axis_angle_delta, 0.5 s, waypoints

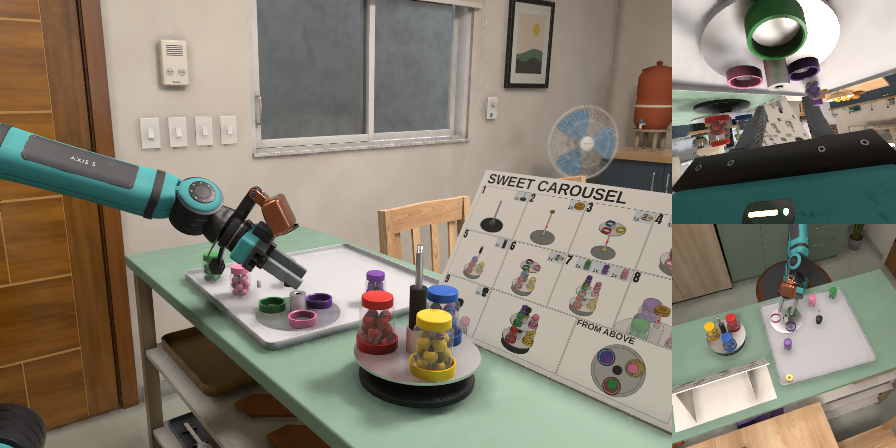R 596 -95 77, 74 -35 -58, 42 91 0, 50. Camera 328 -1010 400, 34 91 -23, 94 -35 0

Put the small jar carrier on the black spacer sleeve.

position: 0.0 0.0 -3.5
